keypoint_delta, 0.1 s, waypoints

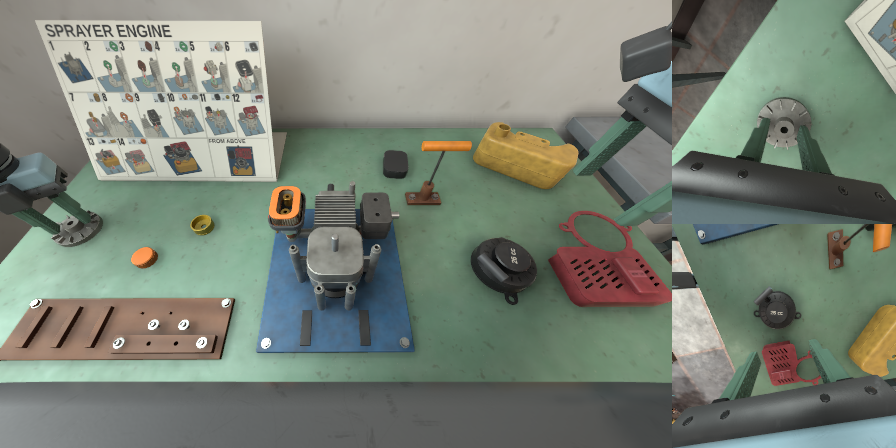R 320 212 201, 0 100 0, -3 0 100, 68. L -495 370 270, 0 100 0, 87 0 50, 39. Base. Head 0 54. Camera 399, 0 81 58, 100 0 0

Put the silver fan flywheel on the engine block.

L500500500466500481534500519 B500500500 E502498
